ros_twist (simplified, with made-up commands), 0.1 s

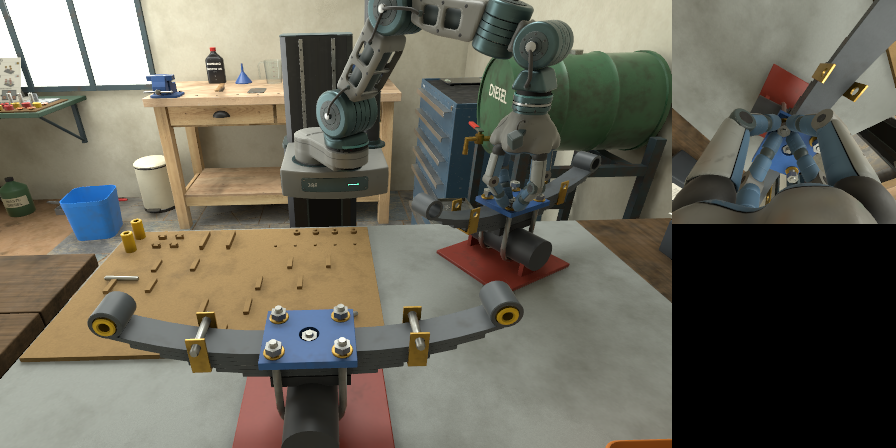R 521 372 168, 0 0 -100, -98 -20 0, 17, tips 0 -19 158, 18 0 158, 0 17 158, -17 0 158. Base. Camera 1216 36 487, -89 1 -46, 2 100 -2

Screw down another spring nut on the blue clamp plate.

twist: {linear: {x: 0.002, y: 0.004, z: 0.001}, angular: {x: 0.01, y: 0.00, z: -2.01}}
gripper: {position: 0.000}
thumb: {thumb_x: 0.000, thumb_y: 0.035, thumb_z: -0.020}
index: {index_x: -0.054, index_y: 0.000, index_z: -0.027}
middle: {middle_x: 0.000, middle_y: -0.055, middle_z: -0.028}
ring: {ring_x: 0.058, ring_y: 0.000, ring_z: -0.033}
cmd_vel: {linear: {x: 0.000, y: 0.000}, angular: {z: 0.00}}
